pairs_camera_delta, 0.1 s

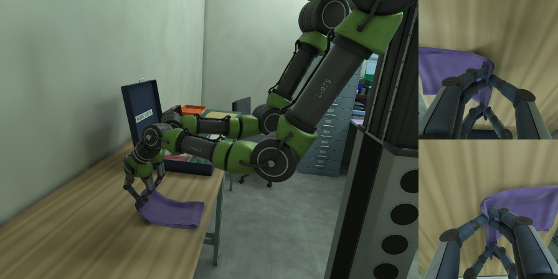R -210 161 943, -6 97 24, 99 10 -13, 0, tips 0 -10 144, 12 7 146, -12 6 146. L -226 189 856, -4 92 38, -99 -10 13, 0, tips 0 8 144, 12 -9 145, -12 -6 147. Base. Camera 1356, 5 -95 -31

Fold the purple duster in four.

R: position x=-28 y=-4 z=+4 rotation rx=+0.0 ry=+0.0 rz=+0.1 thumb thumb_x=+0 thumb_y=+27 thumb_z=-17 index index_x=+0 index_y=-21 index_z=-12 middle middle_x=+0 middle_y=-23 middle_z=-12 | L: position x=-28 y=-4 z=+3 rotation rx=-0.1 ry=+0.0 rz=-0.1 thumb thumb_x=+0 thumb_y=-28 thumb_z=-18 index index_x=+0 index_y=+21 index_z=-11 middle middle_x=+0 middle_y=+25 middle_z=-15 | base forward=+0 left=+0 turn_left=+0.0
